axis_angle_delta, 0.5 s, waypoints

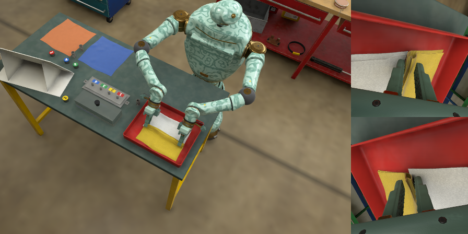R 695 -125 879, 55 0 -83, -83 1 -55, 18. L 706 94 877, 55 1 -84, 84 -1 55, 18. Base. Camera 1377 269 2271, -49 -17 -85, -46 88 9

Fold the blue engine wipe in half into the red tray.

right position: -0.8 0.0 1.2; rotation: -0.65 0.73 -0.20 0.1; gripper: 2.4
left position: -0.9 -0.1 1.2; rotation: 0.60 0.42 0.68 0.2; gripper: 2.4
base: 0.0 0.0 0.0
